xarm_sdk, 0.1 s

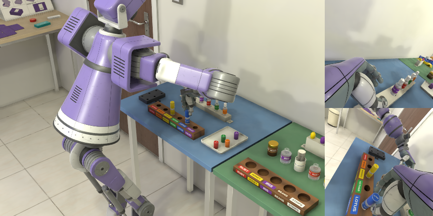R 323 -139 914, 0 1 -100, 35 94 0, 26, tips 15 26 124, 24 67 125, 7 67 125, -10 41 66. L 514 44 885, -33 -78 -53, -92 39 0, 34, tips 14 -22 124, 24 -71 125, 6 -72 125, -10 -40 66. Base. Camera -742 -1316 1868, 53 68 -51, 78 -63 -3
right.set_servo_cartesian([323.3, -139.3, 914.1, 179.7, -0.2, 159.4])
right.set_gripper_position(229)
right.move_thumb(15.1, 26.2, 124.3)
right.move_index(23.7, 67.1, 125.4)
right.move_middle(6.6, 67.1, 125.2)
right.move_ring(-9.9, 40.5, 65.6)
left.set_servo_cartesian([514.3, 44.1, 885.4, 179.6, -57.7, -112.6])
left.set_gripper_position(302)
left.move_thumb(14.3, -22.3, 123.9)
left.move_index(24.2, -71.3, 125.3)
left.move_middle(6.5, -71.5, 125.3)
left.move_ring(-9.9, -40.2, 65.9)
base.move(0.0, 0.0, 0.0)

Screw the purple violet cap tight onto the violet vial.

right.set_servo_cartesian([326.4, -145.8, 937.5, 180.2, 0.0, 161.2])
right.set_gripper_position(231)
right.move_thumb(14.5, 25.9, 123.9)
right.move_index(23.7, 67.5, 125.6)
right.move_middle(6.7, 67.3, 125.3)
right.move_ring(-9.9, 40.5, 65.7)
left.set_gripper_position(305)
left.move_thumb(14.5, -22.3, 123.9)
left.move_index(24.2, -71.2, 125.3)
left.move_middle(6.5, -71.5, 125.4)
left.move_ring(-9.9, -40.2, 66.0)
base.move(0.1, -0.1, 0.0)
